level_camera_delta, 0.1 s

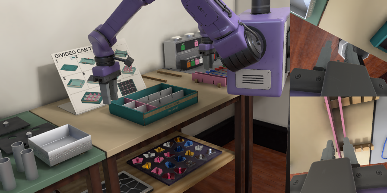R 286 439 1683, 0 100 0, 75 0 66, 23. L -156 371 1105, 0 100 0, 50 0 86, 32. Base. Camera 1335, -3 32 95, 100 9 0

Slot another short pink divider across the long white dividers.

R509520507500501500493 L500500500 B500500500
